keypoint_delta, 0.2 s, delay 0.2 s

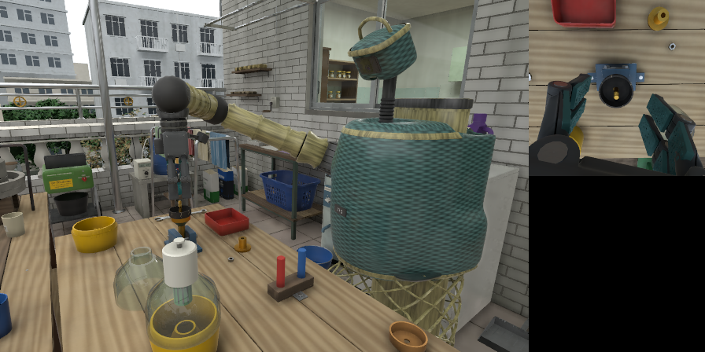R -215 225 741, 1 100 0, 31 -1 -95, 75. Camera 390, 0 25 97, 100 0 0

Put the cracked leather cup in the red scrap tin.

R500523499501500495498500505
